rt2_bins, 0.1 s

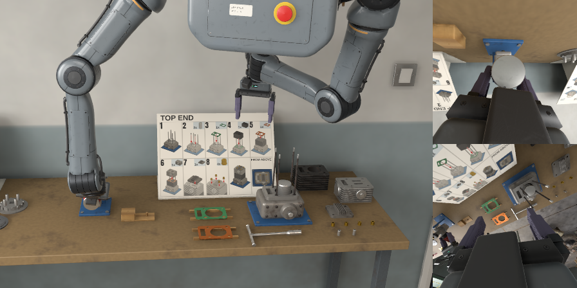R 384 65 331, 0 0 -100, 0 -100 0, 94. L 159 531 92, 73 37 -58, -33 93 17, 57. Base. Camera -1300 -181 927, 90 20 -38, 23 -97 3

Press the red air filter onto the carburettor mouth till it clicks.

0 128 128 128 128 128 128 0 124 127 128 128 128 128 132 128 128 128
